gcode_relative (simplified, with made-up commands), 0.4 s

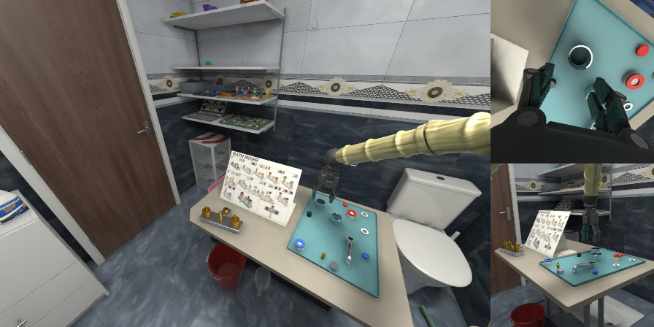R 796 -411 112, 0 1 -100, -36 -93 -1, 70. Base. Camera 141 -1 703, 86 0 -51, 0 -100 0

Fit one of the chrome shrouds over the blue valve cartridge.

G91 G1 X25.4 Y-15.5 Z-27.1
